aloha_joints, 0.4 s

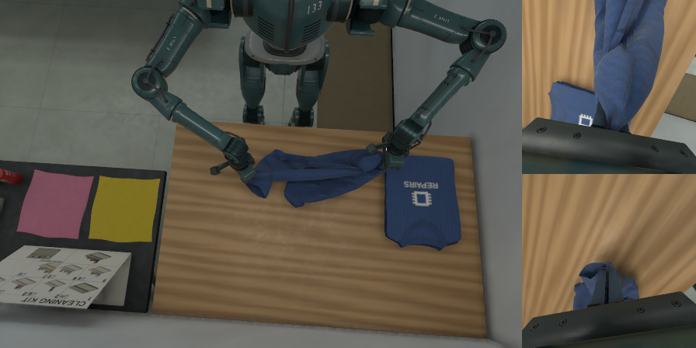R joints 80 33 -100 93 -106 66 -65, 500 -114 930, 16 9 -98, -76 -63 -18, 3. L joints 96 73 -115 111 76 -62 -49, 435 359 967, 20 -1 -98, -98 0 -20, 6. Torso joints 494. Base. Camera 731 -31 2018, -22 -2 -98, -7 100 -1
[1.668, 1.272, -2.010, 1.931, 1.335, -1.078, -0.847, 0.06, 1.394, 0.568, -1.753, 1.623, -1.847, 1.156, -1.136, 0.02, 0.494, 0.000, 0.000, 0.000]

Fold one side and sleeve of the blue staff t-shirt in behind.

[1.766, 1.361, -1.960, 2.058, 1.244, -1.090, -0.786, 0.05, 1.476, 0.813, -1.689, 1.883, -1.946, 1.133, -0.956, 0.00, 0.494, 0.000, 0.000, 0.000]
